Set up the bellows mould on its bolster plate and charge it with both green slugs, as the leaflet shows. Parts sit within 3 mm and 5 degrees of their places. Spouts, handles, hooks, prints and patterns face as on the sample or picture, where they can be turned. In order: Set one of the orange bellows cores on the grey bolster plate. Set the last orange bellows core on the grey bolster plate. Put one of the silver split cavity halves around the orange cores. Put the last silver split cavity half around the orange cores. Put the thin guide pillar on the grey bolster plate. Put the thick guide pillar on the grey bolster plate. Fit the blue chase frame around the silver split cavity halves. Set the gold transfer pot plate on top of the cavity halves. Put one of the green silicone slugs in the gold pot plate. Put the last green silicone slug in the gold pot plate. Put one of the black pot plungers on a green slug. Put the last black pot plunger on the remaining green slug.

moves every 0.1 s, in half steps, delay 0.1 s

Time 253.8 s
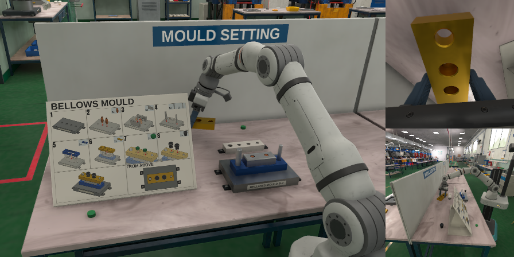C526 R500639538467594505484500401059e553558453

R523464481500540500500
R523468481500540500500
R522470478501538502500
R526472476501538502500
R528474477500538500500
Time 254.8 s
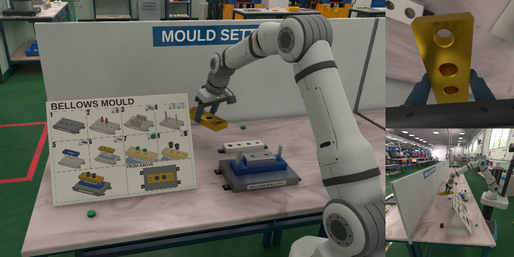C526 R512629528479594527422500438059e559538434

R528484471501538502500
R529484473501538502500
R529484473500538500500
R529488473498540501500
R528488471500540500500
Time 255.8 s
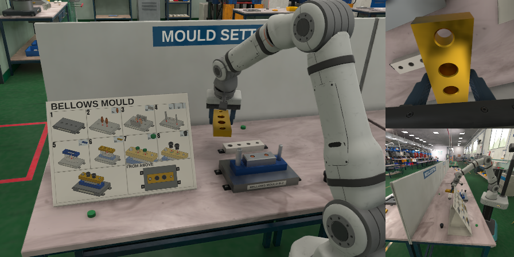C526 R527627515502594534400500506059e563530421

R528488471500538500500
R529488469500538500500
R527488469500540500500
R526490472500540500500
R528488471502538499500
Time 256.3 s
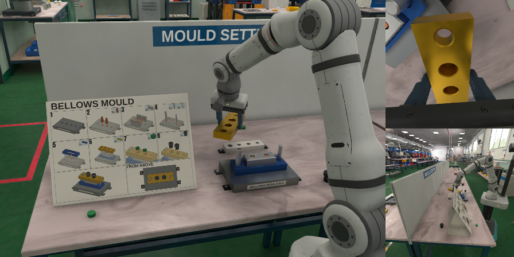C526 R534627508514594531409501541059e564528417

R527488469502538499500
R527490467500538500500
R525490470500540500500
R528490471500540500500
R527488469500538500500
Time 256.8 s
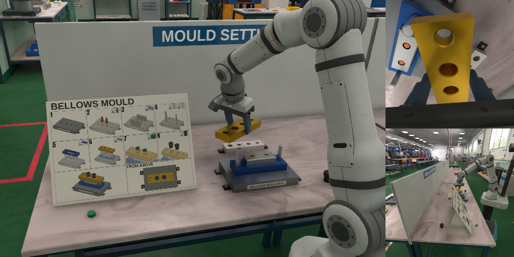C526 R541626500525594524430500571059e565526414

R527490469500538500500
R525490470500538500500
R527492467500538500500
R530490464500538500500
R538492457499534498500
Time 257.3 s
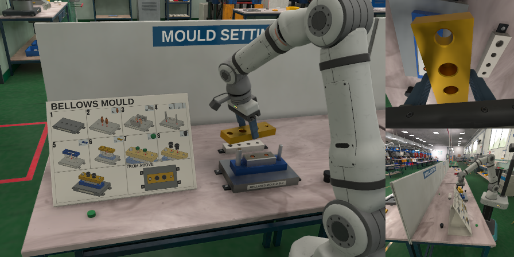C526 R548626492531594513459501591059e567525412

R541494454501530497500
R533498461501518497500
R519500476500508500500
R507498491
hold
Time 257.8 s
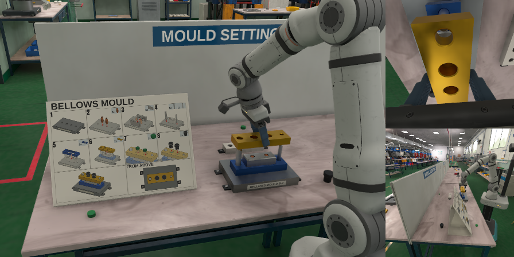C526 R556628484533594507476501597059e571523408

R499490498
hold
hold
R497498499501500497500
R497504499
R497508497
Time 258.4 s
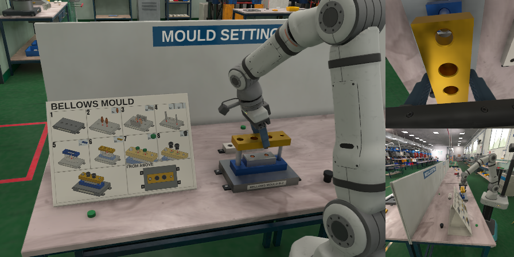C526 R556628484534594508476501597059e570523408

R499506496
R499504498
R499506498
R499510498
R499518498
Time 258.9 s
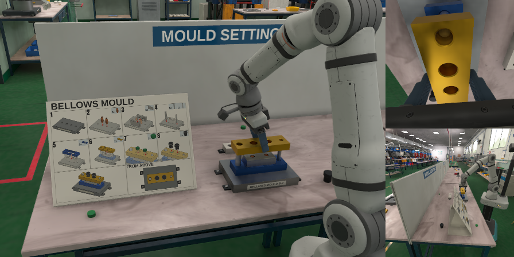C526 R556633483534594508476501597059e569524410

R499518498
R499516498
R497508499
R499502498
hold
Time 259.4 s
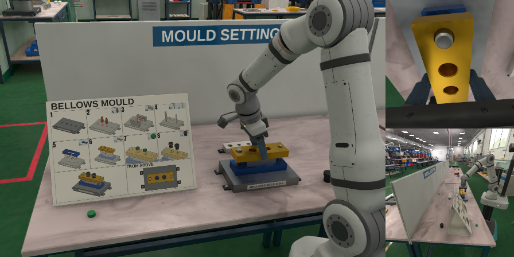C526 R556639483534594508476501597059e568526413

hold
R500502500502500499515
hold
R500502500500500500500
hold
hold
